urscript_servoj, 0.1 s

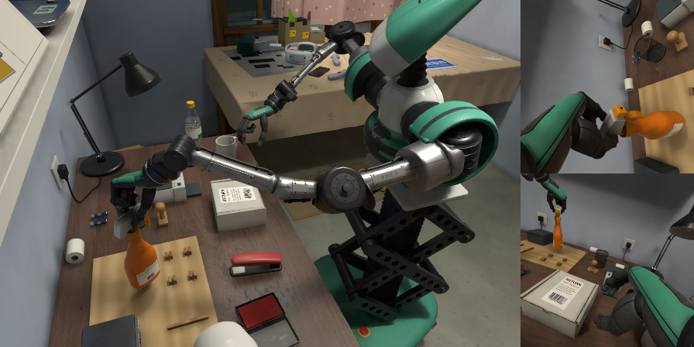R joints 34 103 -45 135 40 -13 78, 453 -235 185, 22 45 -86, 95 8 29, 40, tips 15 19 125, 24 74 125, 6 75 126, -10 40 66, -21 39 60. L joints 87 14 -42 42 45 -61 -41, 790 187 264, 37 33 -87, -68 73 -2, 9, tips 16 -30 124, 16 -62 126, 6 -45 63, -10 -42 56, -22 -42 51. Torso joints 212. Base. Camera 595 825 821, -13 -80 -58, -99 16 0
servoj([0.5853, 1.7937, -0.7819, 2.3548, 0.6964, -0.2194, 1.3532]) # right
rq_move(149) # right
set_thumb([0.015, 0.019, 0.125]) # right
set_index([0.024, 0.074, 0.125]) # right
set_middle([0.006, 0.075, 0.126]) # right
set_ring([-0.010, 0.040, 0.066]) # right
set_little([-0.021, 0.039, 0.060]) # right
servoj([1.5205, 0.2462, -0.7337, 0.7375, 0.7923, -1.0696, -0.7166]) # left
rq_move(231) # left
set_thumb([0.016, -0.030, 0.124]) # left
set_index([0.016, -0.062, 0.126]) # left
set_middle([0.006, -0.045, 0.063]) # left
set_ring([-0.010, -0.042, 0.056]) # left
set_little([-0.022, -0.042, 0.051]) # left
set_torso([0.212])
set_base([0.000, 0.000, 0.0000])

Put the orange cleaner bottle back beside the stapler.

servoj([0.5915, 1.7964, -0.7895, 2.3575, 0.6895, -0.2179, 1.3595]) # right
set_thumb([0.015, 0.020, 0.125]) # right
set_index([0.024, 0.074, 0.126]) # right
set_little([-0.020, 0.038, 0.059]) # right
servoj([1.4935, 0.2753, -0.7365, 0.8322, 0.7794, -1.1047, -0.6688]) # left
rq_move(255) # left
set_thumb([0.018, -0.055, 0.115]) # left
set_index([0.021, -0.037, 0.115]) # left
set_ring([-0.010, -0.042, 0.057]) # left
set_little([-0.022, -0.042, 0.050]) # left
set_base([0.000, 0.000, -0.0001])
